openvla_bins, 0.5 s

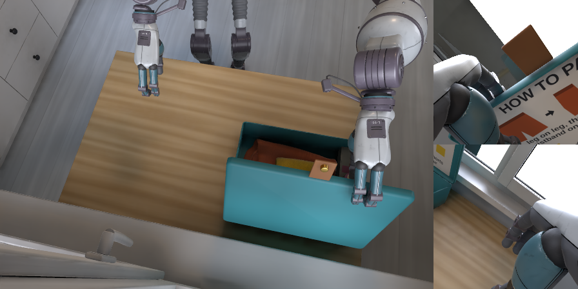R -182 -194 1019, 2 53 84, -13 84 -53, 65, tips 21 16 153, 30 101 155, 6 101 155. L 309 90 745, 6 78 62, 13 -62 77, 51, tips 21 -23 153, 30 -94 155, 6 -94 154. Camera 1873, -4 -37 -93

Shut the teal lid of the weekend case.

128 128 128 128 128 128 139 128 128 128 128 128 128 128 128 128 130 122 133 126 129 128 108 128 128 128 128 128 128 128 128 128
